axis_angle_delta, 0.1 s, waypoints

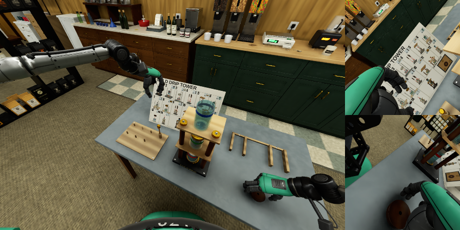R 234 -374 762, 0 0 -100, 37 93 0, 84, tips 15 -2 125, 24 96 126, 6 96 126, -10 40 66, -21 39 60. L 560 80 1062, 1 0 -100, -69 72 -1, 36, tips 15 -21 124, 24 -73 125, 6 -72 126, -10 -40 66, -22 -39 59. Base. Head 0 43. Camera 103 0 1388, 70 0 -72, 0 -100 0

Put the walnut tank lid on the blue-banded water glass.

right position: 0.1 0.0 -0.2; gripper: 5.3; thumb: 0.0 1.6 0.0; index: -0.1 -1.7 0.0; middle: 0.0 -1.9 0.0; ring: 0.0 0.0 -0.1; little: 0.0 0.0 0.0
left position: 0.0 0.0 0.0; rotation: 0.27 -0.79 -0.56 0.2; thumb: 0.0 0.0 0.0; index: 0.0 -0.1 0.0; middle: 0.0 0.0 0.0; ring: 0.0 -0.1 -0.1; little: 0.0 0.0 0.0
base: 0.0 0.0 0.0
head: -0.2 -0.1
